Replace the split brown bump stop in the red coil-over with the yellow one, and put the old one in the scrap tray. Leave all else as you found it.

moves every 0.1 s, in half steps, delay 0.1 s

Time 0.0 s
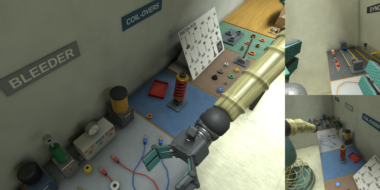C548 R511628297426506433441541569112e642565390

hold
R502500510503500497500
R505500524504500493500
R512500543505500486500e544502511
R517500564511502480496e559472486
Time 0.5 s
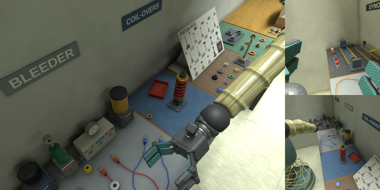C548 R512628302427512433443543570112e647565391

R520500579513502474500e560436450
R519498583515502473500e551418425
R519500586516502471500e541422418
R521502595516504468500e529424410
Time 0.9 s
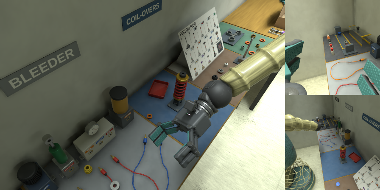C548 R517628320430533436452546575108e659551379

R525502602517506467496e512418391
R526500601520506467500e493420376
R525500600520506467500
R525502602519506465500
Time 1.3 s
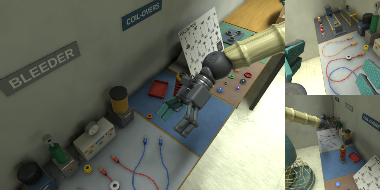C548 R522628342438556444467545583104e660536356

R527500607519506465496
R526500604520506467500
R524500601521508468500
R524500601521508468500
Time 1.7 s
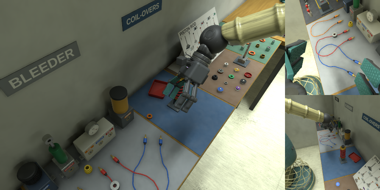C548 R528628366452576457482540590100e650530340

R525500602521508468496
R526502604521508468500
R525502602520508470500
R525500602522508471500
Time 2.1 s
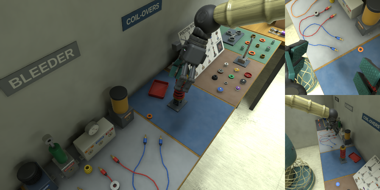C548 R534628389469591472496529596096e636530332

R525500602523510469496e429518486
R525500602523510469500
R523500598523508472500
R522500591520508475500
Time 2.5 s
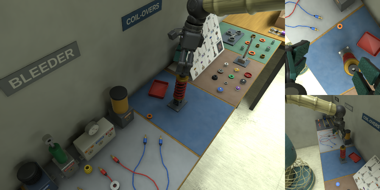C548 R540628411488599489507512599092e621535331

R517500576519508479500
R513502556515506484500
R508502535510502490500
R502500515505500494500
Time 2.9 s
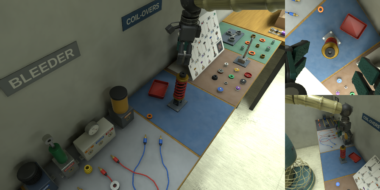C548 R543628424499600499513501599092e612539331

hold
hold
hold
hold
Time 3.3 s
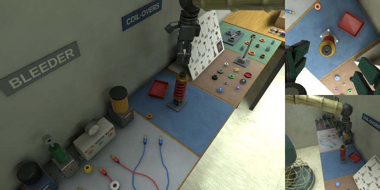C548 R543628425500600500513500599092e611539331

R501510499500506500493
R504520496500512500481
R505532491500520500500
R508540488500528500485
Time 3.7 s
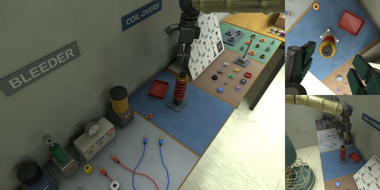C548 R544632424500600500521500598073e609540330

R511550488500534500500
R511554488500536500485e477508487
R510554490500534500500
R508550491500528500500
